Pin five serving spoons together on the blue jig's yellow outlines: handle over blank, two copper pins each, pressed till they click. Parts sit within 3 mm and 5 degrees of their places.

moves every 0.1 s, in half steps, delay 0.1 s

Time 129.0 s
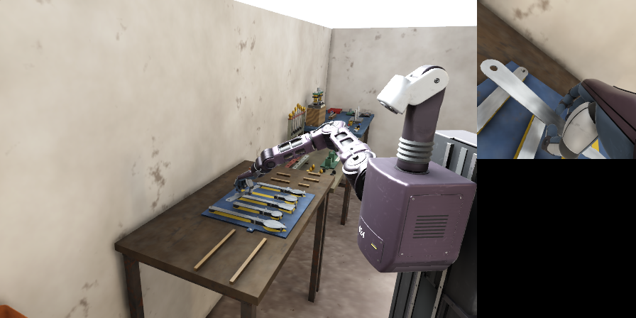C518 R507635557492600498419495559010t514523591i515553592m506537556r492534550l482534545e589565530

R519498533498542496500
R519500533499542498500
R518500532498542496500
R518498532498542496500
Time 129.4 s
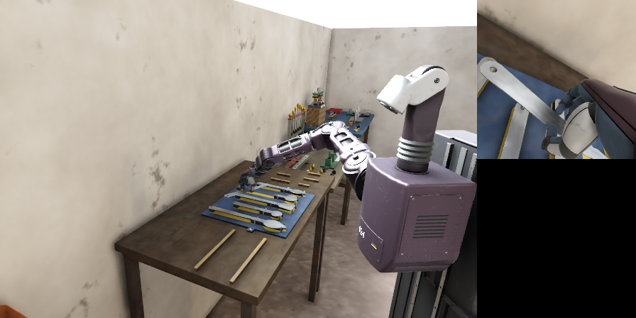C518 R511636564494600498439498579010t514523591i515553592m506537556r492534550l482534545e588566530

R518496532500542496500
R519498533500542496500t501503498r500501499
R519498533498540496500
R519498533499540498500
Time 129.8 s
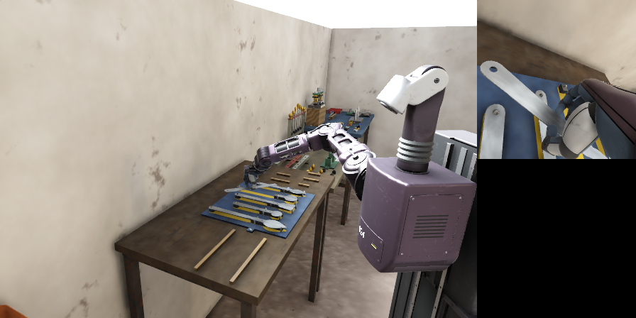C518 R514635571496600499464500593010t515523591i515553592m506537556r492534550l482534545e586567530

R518498532499542498500
R518498532500542496500
R518498532498542496500
R519498533498542496500
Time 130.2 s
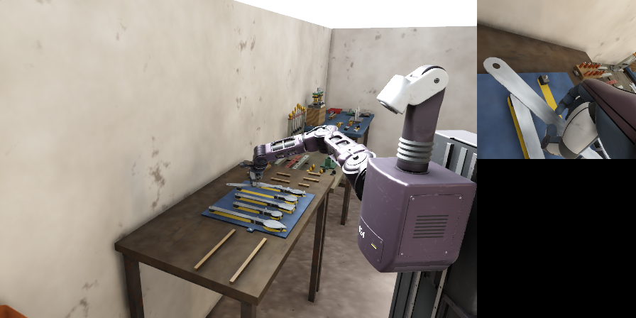C518 R518635578498600499491501600010t515523591i515553592m506537556r492535550l482534545e582570530

R520498531498542496500
R516500528500540496500
R515500524500540496500
R510502519500542496500
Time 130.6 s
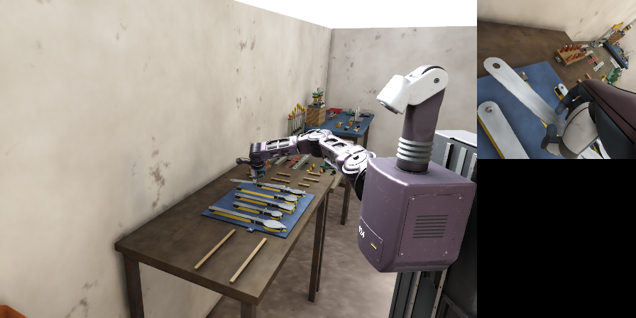C518 R522635584499600498520502598010t515523591i515553592m506537556r492535550l482534545e576573529

R509504516499540498500
R510520519499530498500
R517536525499518498500
R515542520
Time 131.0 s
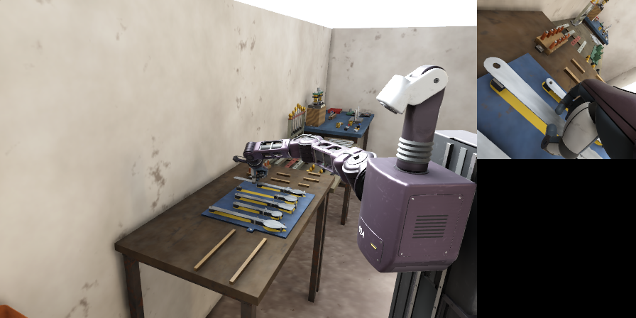C518 R524637589500600496544503590010t515523591i515553592m506537556r492535550l482534545e567578527

R509536511502502499500
R503520503
R501508497
hold
